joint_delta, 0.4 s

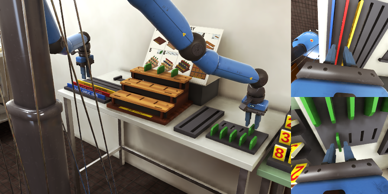R joints 46 36 35 7 -63 -39, 488 -602 58, 17 -2 -99, 17 99 1, 28. L joints 16 21 69 0 -90 -117, 542 351 102, 0 0 -100, 98 -18 0, 27. Torso joints 845. Base. Camera -677 -716 636, 81 44 -39, 48 -88 0

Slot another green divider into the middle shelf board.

R500556355507590487500 L501499501500500499500 B500500500
